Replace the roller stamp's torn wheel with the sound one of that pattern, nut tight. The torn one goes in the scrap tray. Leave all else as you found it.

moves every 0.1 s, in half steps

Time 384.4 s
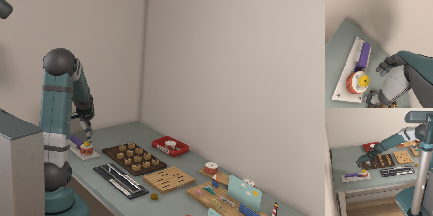C520 R434679645523597506475500597059t516510624i521584626m504583626e428576543

R490516496505482488500t500505500i500495500m500495500
R481534491507468477500
R483536493505474483500t500505500i500495500m500494500
R493528496t500504500i500495500m500494500
R499518499501498499500t499504500i500495500m500494500
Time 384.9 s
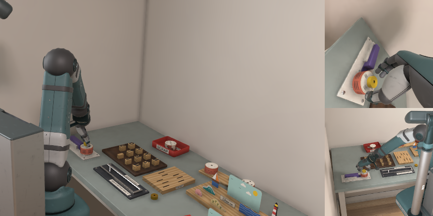C520 R431685644532594513460500592047t516515624i521577626m504576626e427576546

Rt499504500i500495500m500494500
Rt500504500i500494500m500494500
Rt500504500i500494500m500494500
Rt500504500i500494500m500494500
Rt500504500i500494500m500494500
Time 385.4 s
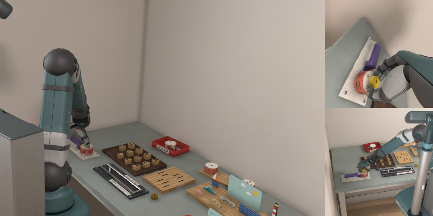C520 R431686644532594514460500592032t515521624i521568626m504567626e427576546

Rt500504500i500494500m500494500
Rt500504500i500499500m500494500
Rt500505500m500499499
Rt500505500
Rt500501500i500498500m500497499
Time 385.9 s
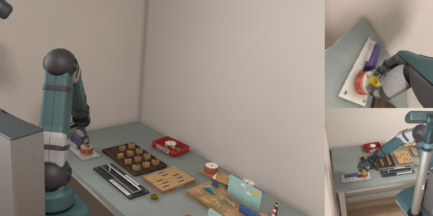C520 R431686644532594514460500592023t515527625i521566626m504563626e427576546

Rt501514496i499488496m500491497
Rt503528489i499479492m501486495
Rt505538482i499473488m501484492
Rt504534485i499477490m501486493
Rt505537483i500474489m500485493
